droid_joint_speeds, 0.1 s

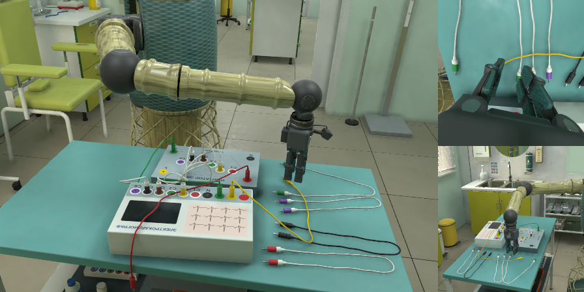R joints 92 4 84 79 93 84 20, 749 234 70, 0 0 -100, 82 -57 0, 36. Torso joints 584. Camera 1601 -225 664, -85 23 -48, 25 97 2

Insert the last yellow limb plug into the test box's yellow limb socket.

[-0.06, -0.09, 0.06, -0.07, -0.11, 0.04, 0.20, 0.68, 0.027]
